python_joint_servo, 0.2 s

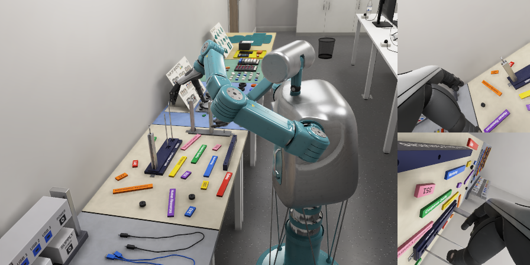R joints 78 106 -114 105 32 35 -40, 406 -492 125, 90 -17 -39, 18 98 -1, 29, tips 15 16 124, 15 77 125, 6 43 74. L joints 127 1 -76 79 78 -102 75, 495 -52 456, 0 0 -100, -100 0 0, 96, tips 15 12 123, 21 -106 124, 4 -106 125. Torso joints 265. Base. Camera 363 1263 1005, 7 -88 -47, -100 -4 -6
right.servo_j([1.353, 1.848, -1.983, 1.837, 0.560, 0.611, -0.701])
right.gripper.move(0.029)
right.move_thumb(0.015, 0.016, 0.124)
right.move_index(0.015, 0.077, 0.125)
right.move_middle(0.006, 0.043, 0.074)
left.servo_j([2.221, 0.025, -1.325, 1.371, 1.365, -1.773, 1.306])
left.gripper.move(0.096)
left.move_thumb(0.015, 0.012, 0.123)
left.move_index(0.021, -0.106, 0.124)
left.move_middle(0.004, -0.106, 0.125)
torso.move(0.265)
base.move(0.000, 0.000, 0.000)

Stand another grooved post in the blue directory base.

right.servo_j([1.342, 1.836, -2.046, 1.631, 0.574, 0.846, -0.714])
right.move_index(0.015, 0.078, 0.125)
left.servo_j([2.221, 0.025, -1.325, 1.370, 1.365, -1.773, 1.305])
